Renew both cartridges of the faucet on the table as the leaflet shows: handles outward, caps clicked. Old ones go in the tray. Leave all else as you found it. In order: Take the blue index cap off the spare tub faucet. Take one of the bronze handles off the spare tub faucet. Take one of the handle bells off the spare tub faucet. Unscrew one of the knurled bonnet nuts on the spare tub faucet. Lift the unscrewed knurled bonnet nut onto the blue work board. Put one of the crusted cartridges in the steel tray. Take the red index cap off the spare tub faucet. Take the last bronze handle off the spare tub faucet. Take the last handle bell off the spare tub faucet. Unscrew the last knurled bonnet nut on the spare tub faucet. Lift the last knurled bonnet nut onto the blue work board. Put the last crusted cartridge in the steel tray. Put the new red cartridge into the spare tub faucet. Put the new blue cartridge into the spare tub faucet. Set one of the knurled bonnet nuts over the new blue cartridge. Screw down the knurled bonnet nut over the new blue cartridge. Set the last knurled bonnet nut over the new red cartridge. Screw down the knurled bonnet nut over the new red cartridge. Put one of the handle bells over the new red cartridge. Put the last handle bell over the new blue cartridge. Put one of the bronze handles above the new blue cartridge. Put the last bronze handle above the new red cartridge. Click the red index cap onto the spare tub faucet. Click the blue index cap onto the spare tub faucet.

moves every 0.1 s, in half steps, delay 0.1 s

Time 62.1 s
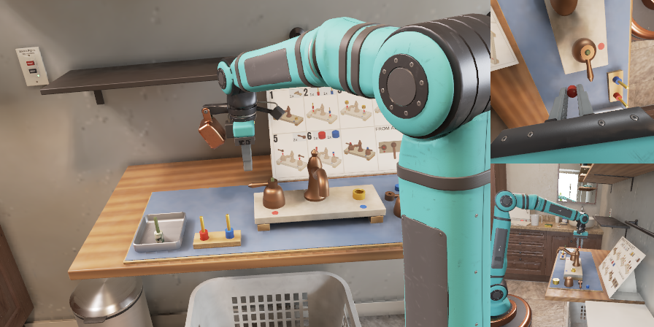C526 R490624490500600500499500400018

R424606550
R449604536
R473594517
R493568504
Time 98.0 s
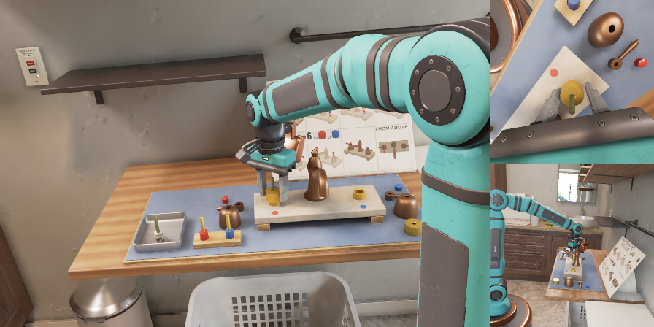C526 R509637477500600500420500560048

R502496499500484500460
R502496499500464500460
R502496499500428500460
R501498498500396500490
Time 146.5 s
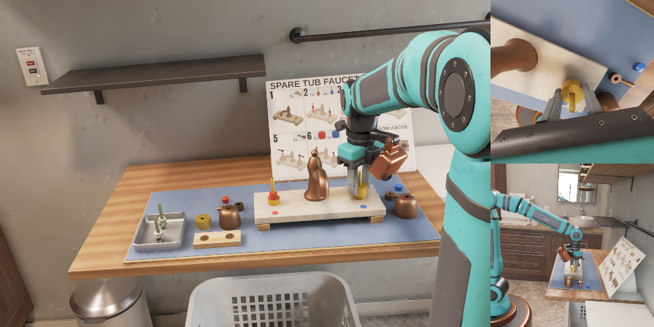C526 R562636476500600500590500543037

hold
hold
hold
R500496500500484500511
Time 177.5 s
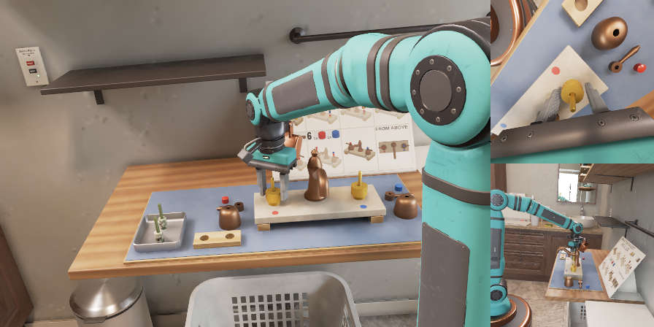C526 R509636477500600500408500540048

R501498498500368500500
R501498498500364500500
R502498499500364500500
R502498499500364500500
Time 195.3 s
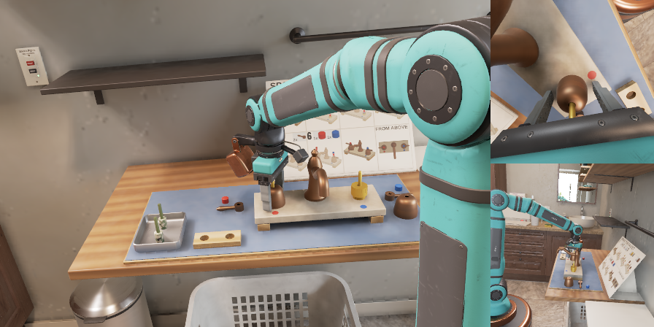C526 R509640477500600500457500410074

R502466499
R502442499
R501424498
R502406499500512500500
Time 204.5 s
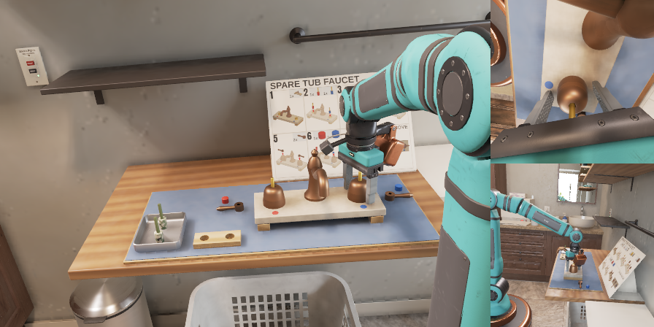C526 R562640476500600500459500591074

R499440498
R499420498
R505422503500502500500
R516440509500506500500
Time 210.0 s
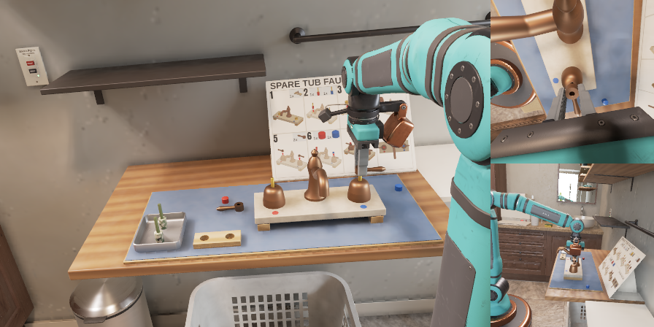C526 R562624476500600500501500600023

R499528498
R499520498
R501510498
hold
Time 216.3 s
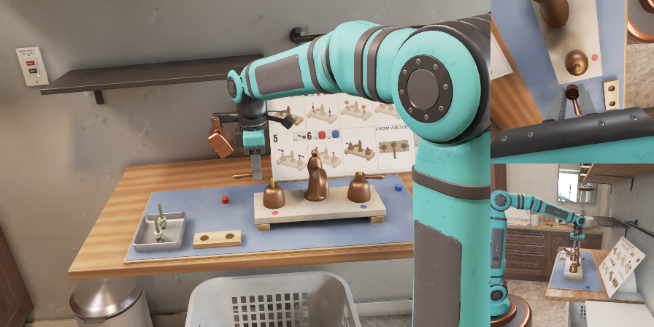C526 R504621479500600501499501400023

R531496484
hold
R505498497
hold
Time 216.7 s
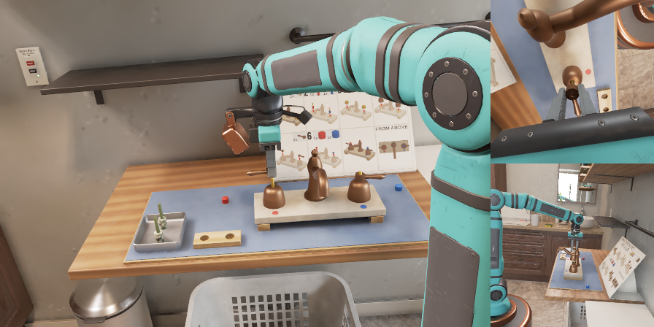C526 R509620477500600500499500400023

hold
R501502498
R501506498
R502510499
R502510499
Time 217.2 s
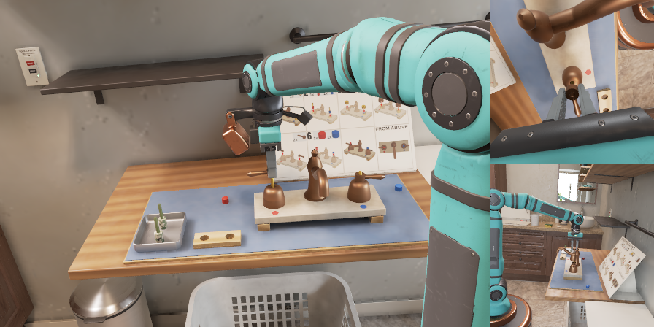C526 R509621477500600500499500400023

R502510499
R501510498
hold
hold
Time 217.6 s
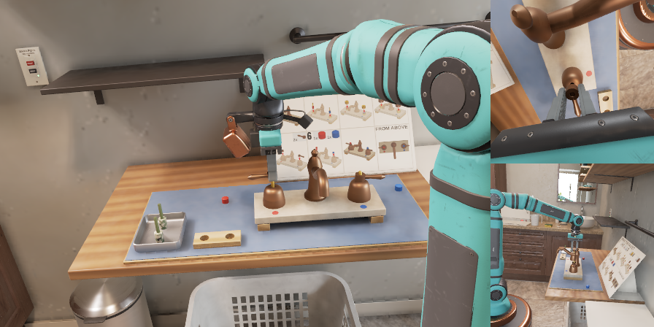C526 R509623477500600500499500400023

hold
hold
R502512499
R502524499
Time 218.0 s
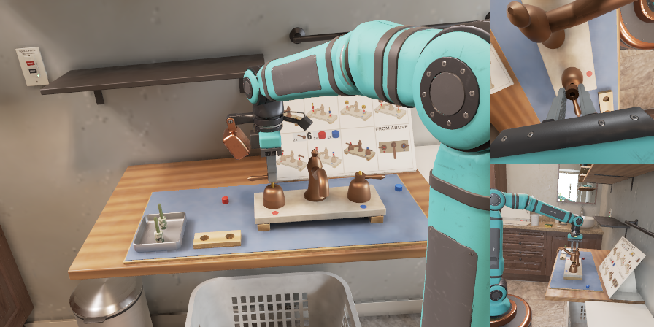C526 R509624477500600500499500400023

R502528499
R502522499
hold
hold
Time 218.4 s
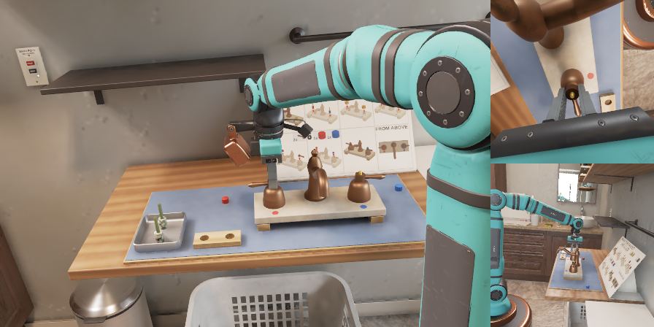C526 R509629477500600500499500400023

hold
R502500499500500500517
hold
hold
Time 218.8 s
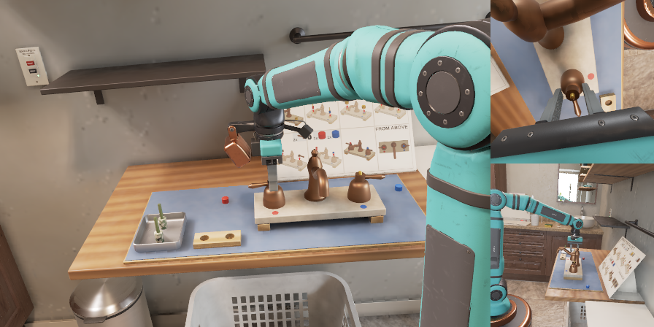C526 R509629477500600500499500400040

hold
R501486498
R501466498
R490452506
R473448517
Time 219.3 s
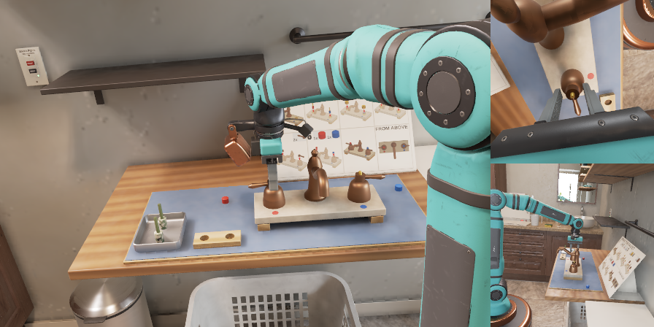C526 R509626477500600500499500400040

R445466537
R414488560
R394514573
R388538578
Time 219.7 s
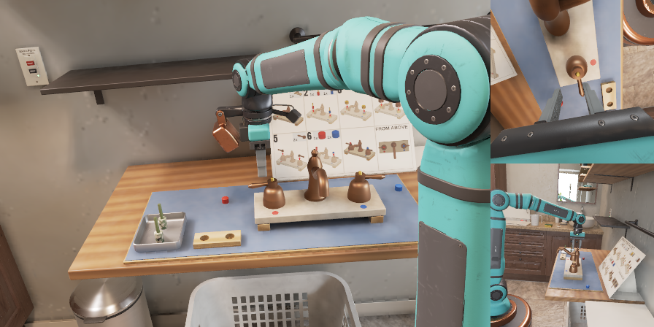C526 R499621484500600500499500400040

R396560572
R411582561
R434588545
R460578527
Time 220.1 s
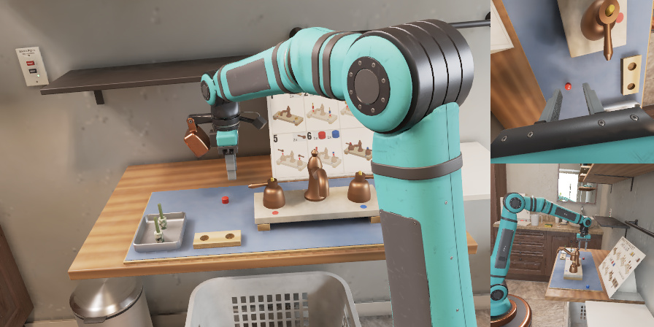C526 R481632497501600500499500400040

R483554510
R497526503
hold
hold
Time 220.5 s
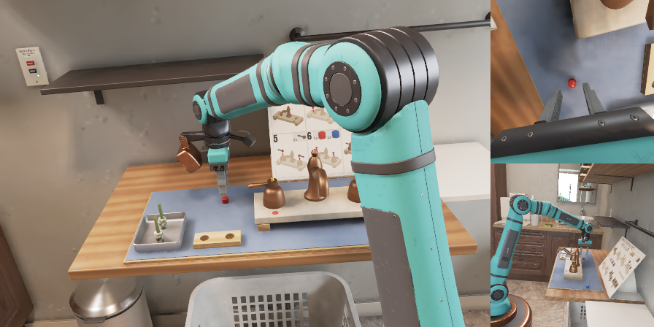C526 R477642499500600500499500400040

R502498499
hold
R501506498500500500496
R501522498
R501538498
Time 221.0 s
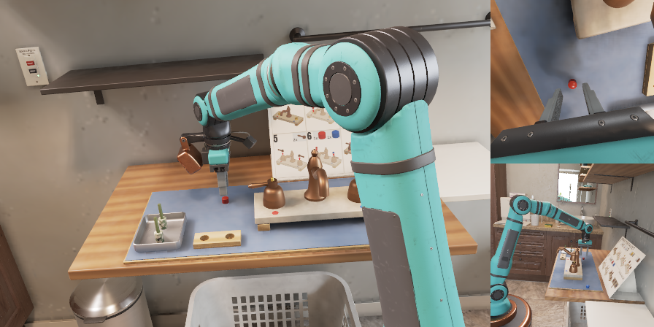C526 R477643499500600500499500400036

R502546499
R502536499
R502520499
hold
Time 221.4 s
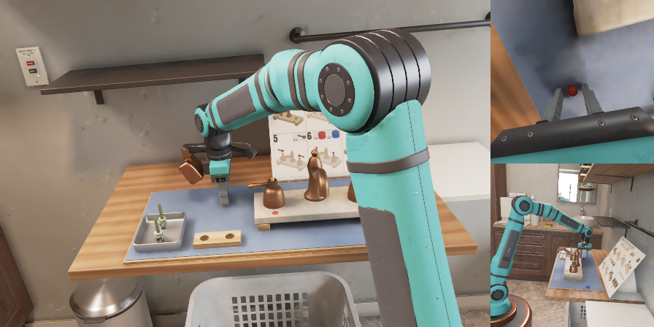C526 R477650499500600500499500400036

hold
hold
R501496498500500500464
hold
hold
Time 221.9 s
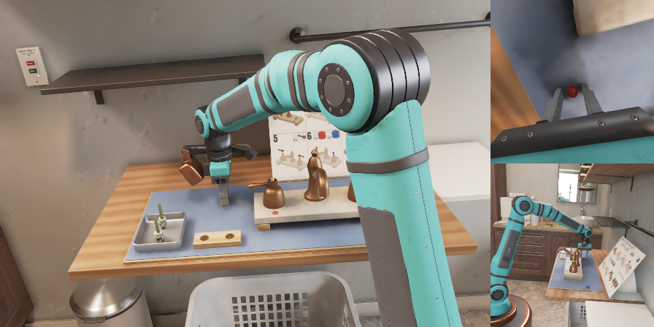C526 R477650499500600500499500400021

R502498499
R502494499
R505478497
R507458496
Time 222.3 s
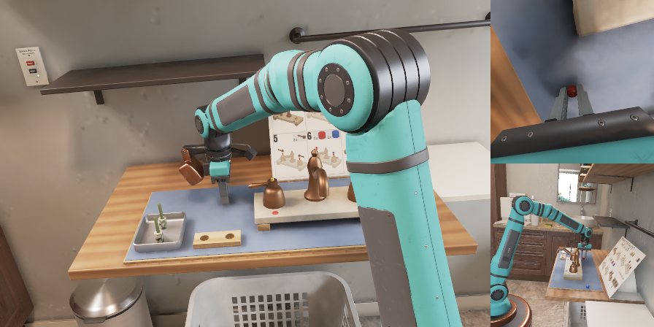C526 R477649499500600500499500400018

R521428485
R538406473
R559398458
R574404447
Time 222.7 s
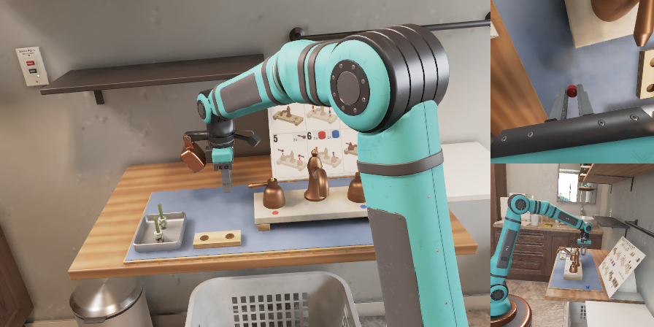C526 R482635495500600500499500400018

R587418438
R594428434
R597442433
R592456436
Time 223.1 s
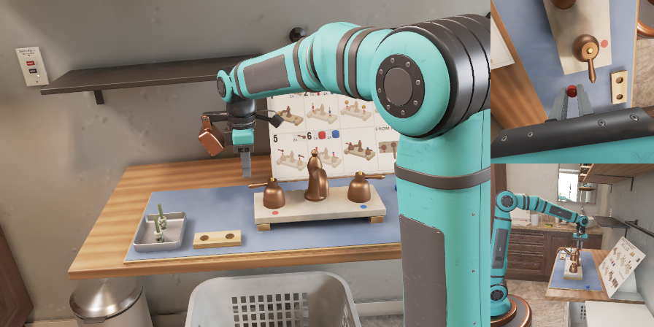C526 R498622484500600500499500400018

R577476446
R556492461
R531502477
hold
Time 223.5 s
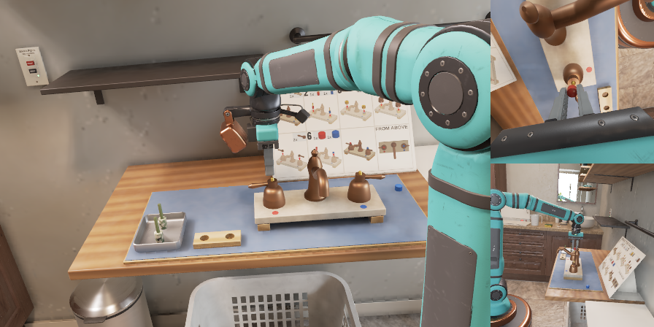C526 R509620477500600500499500400018

hold
hold
R500502500
R500506500
R500510500
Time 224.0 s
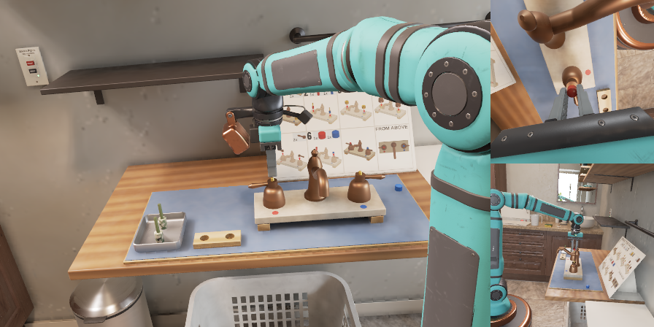C526 R509620477500600500499500400018

R501510498
R501510498
R501508498
R501506498
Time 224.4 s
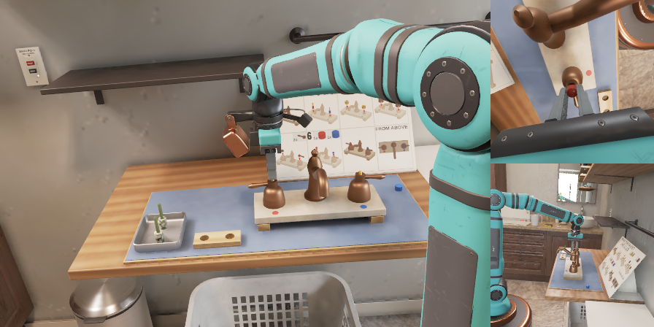C526 R509623477500600500499500400018

hold
hold
hold
R501502498
R501506498
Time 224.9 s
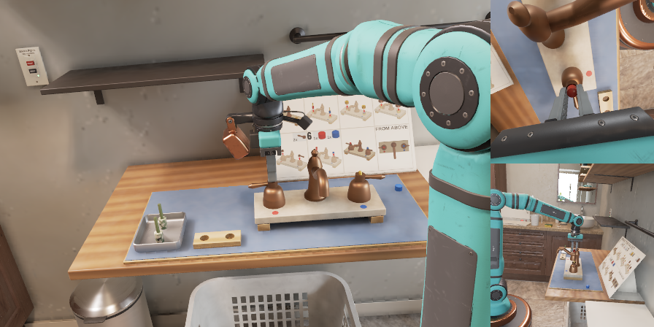C526 R509623477500600500499500400018

R501512498
R501512498
R501514498
R501510498
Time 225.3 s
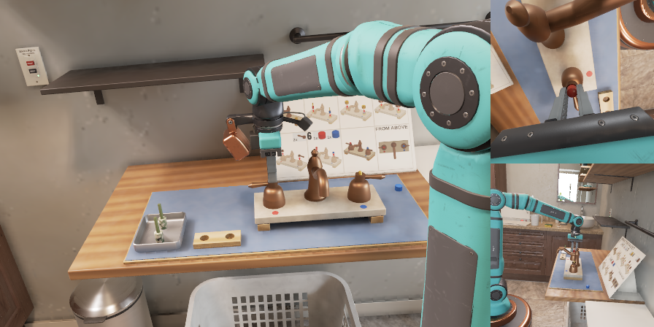C526 R509624477500600500499500400018

R501502498
R501494498
hold
hold
hold
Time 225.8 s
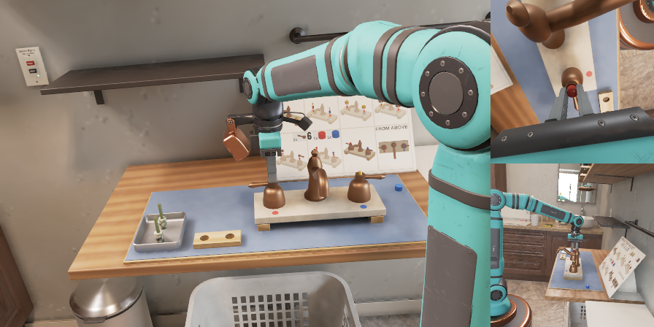C526 R509624477500600500499500400018

R501492498499500502518
hold
hold
hold
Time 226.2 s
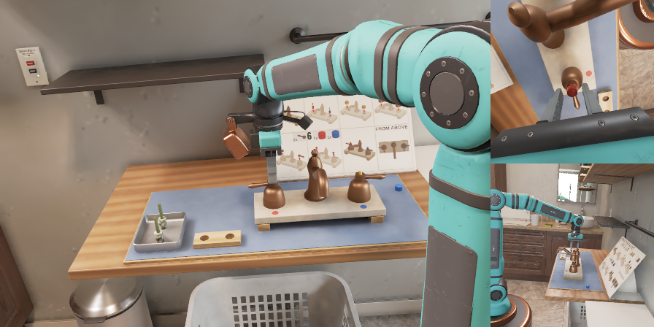C526 R509623477500600500499500400036

R502488499500504500500
R502468499500510500500
R510438501500528500500
R524408504500552500500
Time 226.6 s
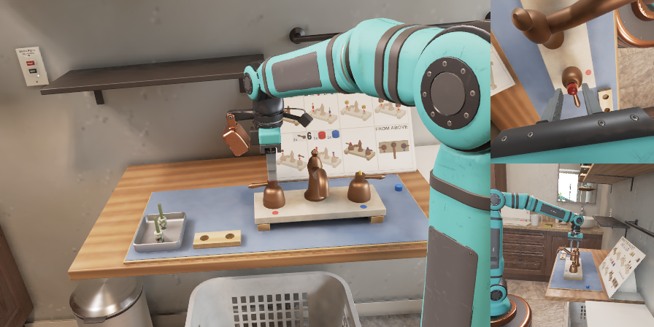C526 R510619477500600500493500400036

R549396511500576500500
R580402517500592500500
R607428525501602498500
R625456527501608498500
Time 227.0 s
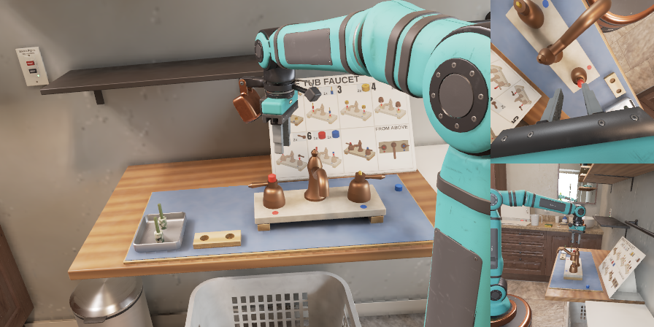C526 R521602480499600500444499417036

R633484529501614498500
R637506530501618498500
R634522532501620498500
R630536531501622498500
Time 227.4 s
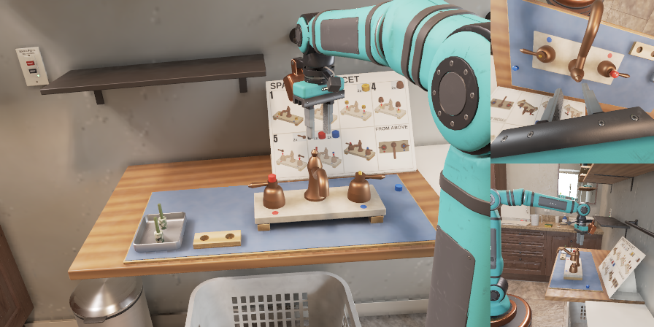C526 R545602486499600500404499473036

R629544530501622498500
R625552527501620498500
R623562527501620498500
R619572526501618498500
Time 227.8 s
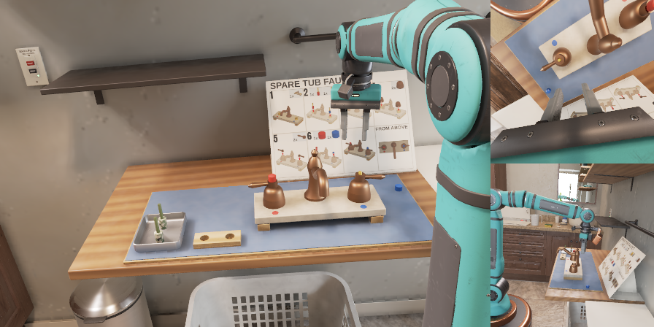C526 R566611491499600500411499545036

R615580527501616498500
R607588525499612498500
R596596521499604498500
R582602518501594498500
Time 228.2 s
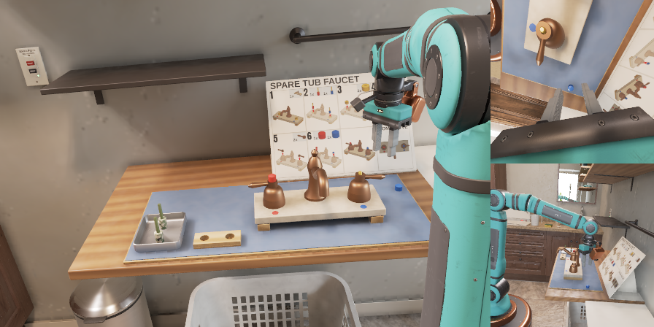C526 R586625496499600500460500592036

R561596512501576498500
R538580506501556498500
R516554502501534498500
R504526499501518498500
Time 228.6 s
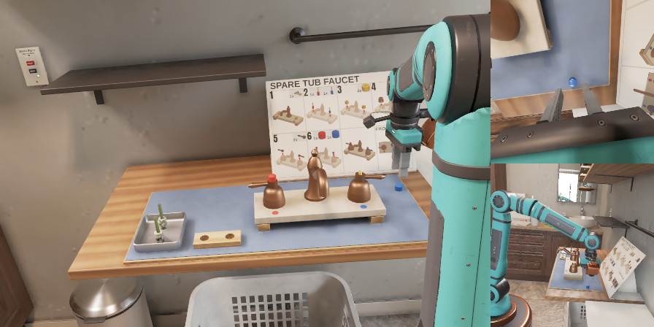C526 R594640498499600500498500600036

R501508498
hold
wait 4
R496498499
hold
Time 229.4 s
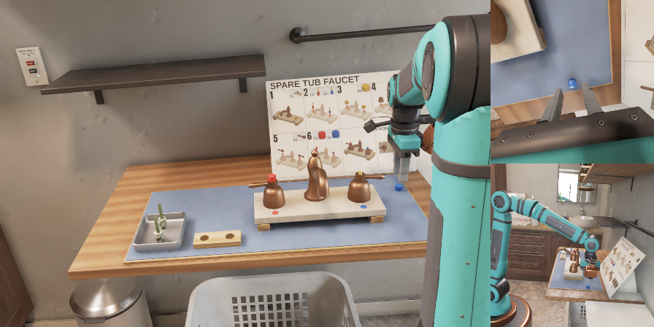C526 R594642498500600500501500600036

hold
hold
R499514498
R499532498
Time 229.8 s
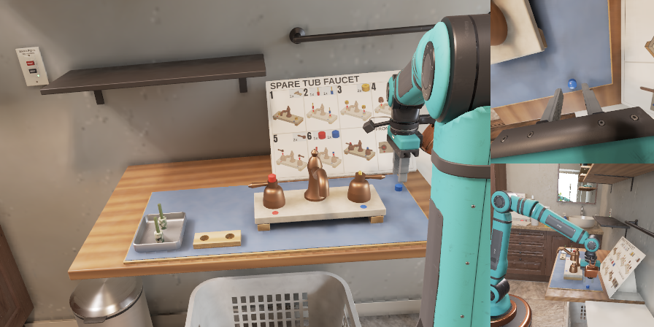C526 R594642498500600500501500600036

R499544498
R499542498
R500526500
hold
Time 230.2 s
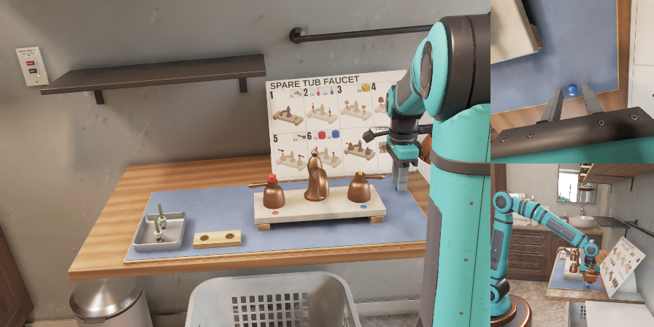C526 R594650498500600500501500600036

R499502498
R499498498
R499498498
R499498498500500500464
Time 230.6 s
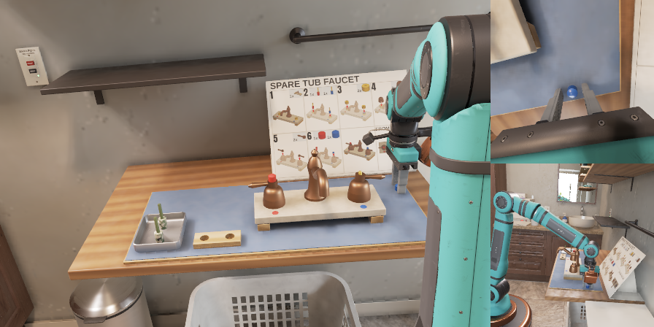C526 R594650498500600500501500600036

R499498498
hold
hold
R500494500
R499478498
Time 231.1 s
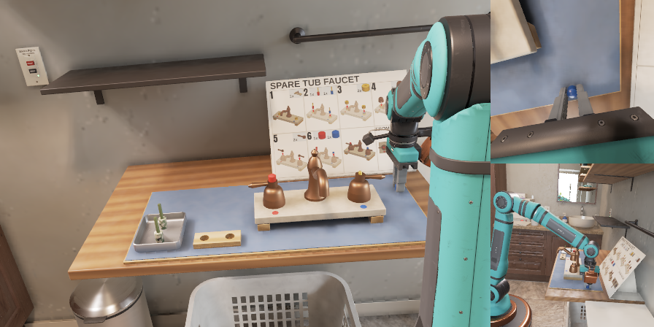C526 R594650498500600500501500600018

R495458495
R479428484
R464408474
R442400462
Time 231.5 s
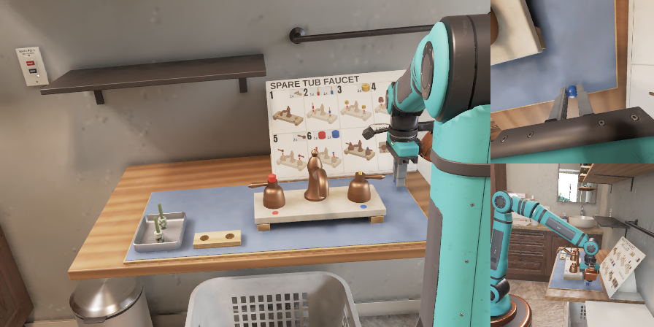C526 R592642497500600500501500600018

R425404449
R412416441
R405426435
R404442435
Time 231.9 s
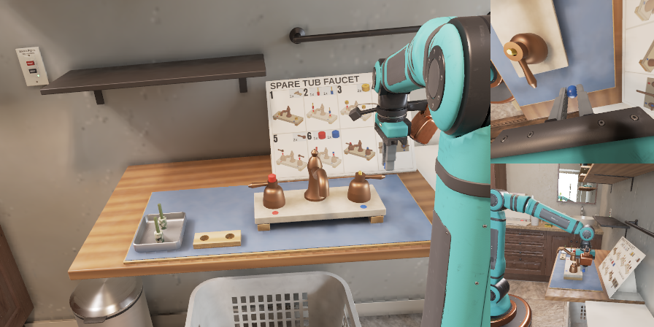C526 R579626488500600500501500600018

R407456436
R425476449
R446492463
R470502480
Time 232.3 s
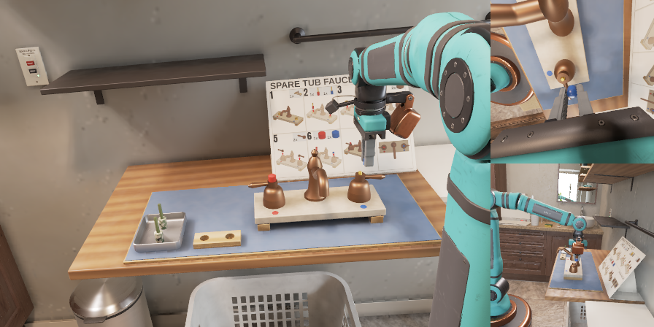C526 R564619478500600500501500600018

hold
hold
hold
R501502498
R499506498
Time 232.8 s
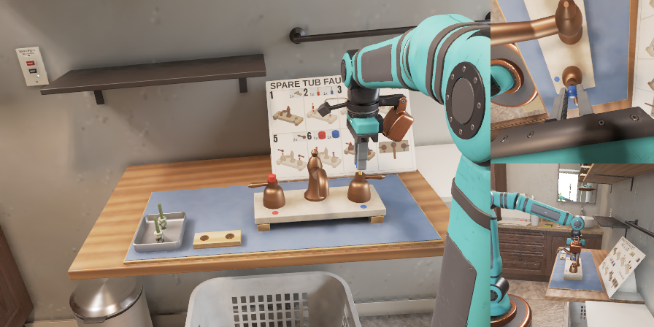C526 R562620476500600500501500600018

R499510498
R499512498
R501512498
R501510498
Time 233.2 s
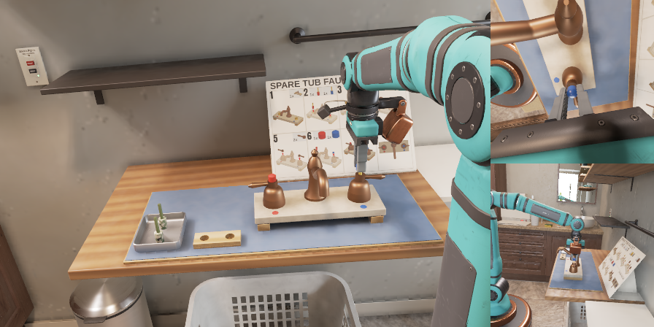C526 R562622476500600500501500600018

R501506498
hold
hold
hold
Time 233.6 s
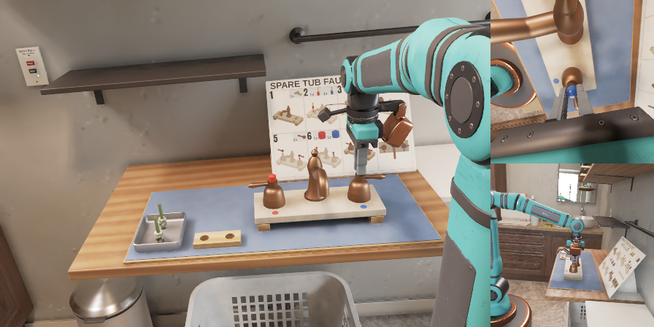C526 R562623476500600500501500600018

R501502498
R499508498
R499512498
R499512498
hold
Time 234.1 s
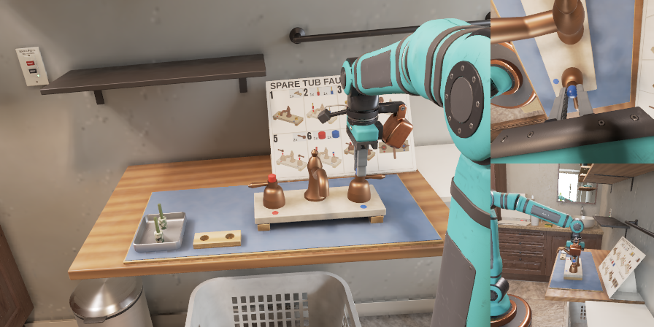C526 R562624476500600500501500600018

R501510498
R501502498
R501494498
R501492498
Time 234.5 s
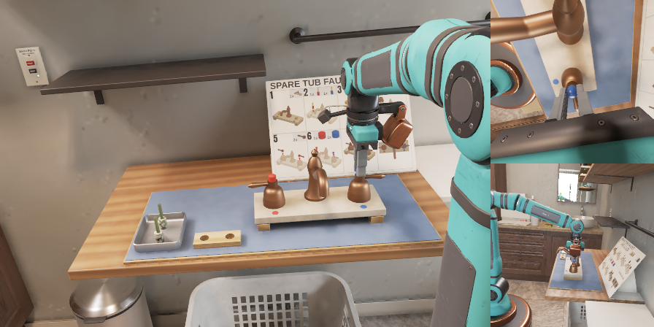C526 R562624476500600500501500600018

hold
hold
R501492498501500498532
hold
hold
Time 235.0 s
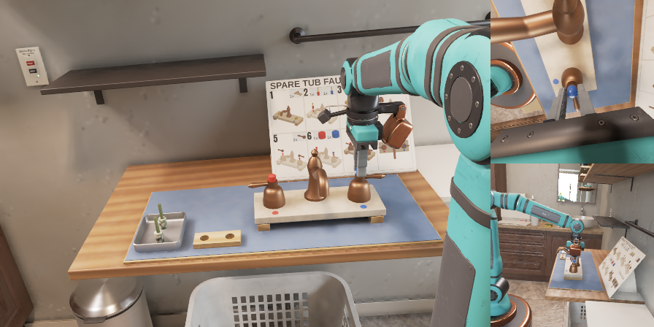C526 R562624476500600500501500600043

hold
R499496498
R499480496
R502456492
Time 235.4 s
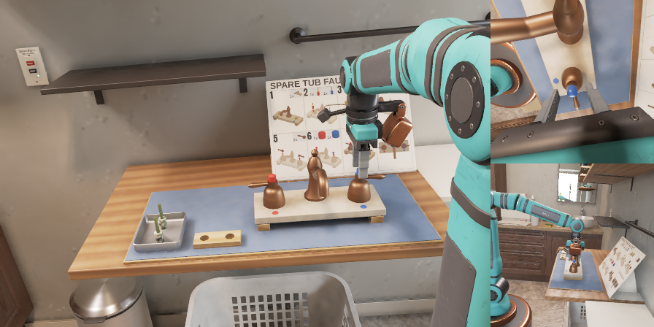C526 R562623476500600500501500600050

R509424482
R514400471
R519388460
R520392458
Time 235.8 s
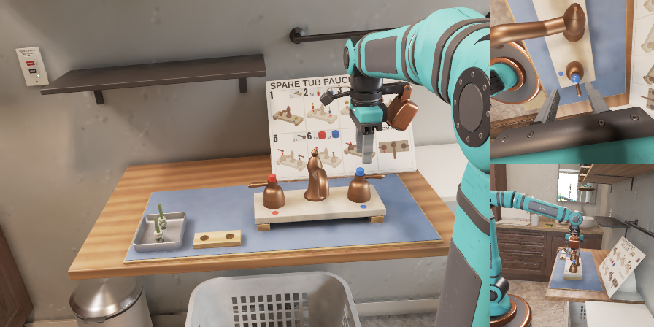C526 R564608472500600500501500600050

R517416459
R515446469
R510474480
hold
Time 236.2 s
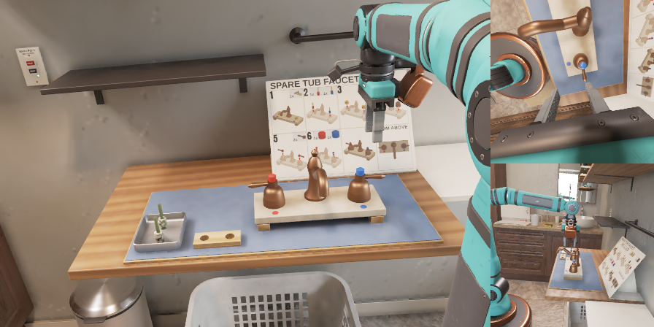C526 R567596466500600500501500600050

hold
hold
hold
hold
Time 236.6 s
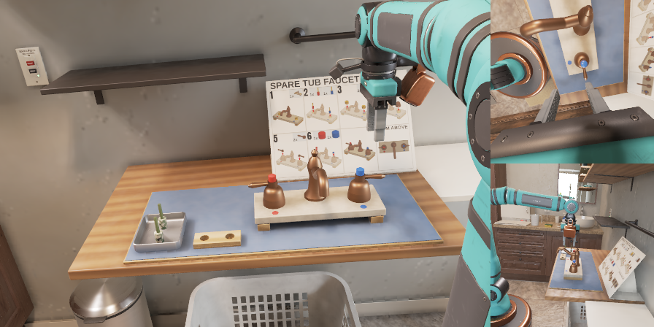C526 R567596466500600500501500600050

hold
hold
hold
hold
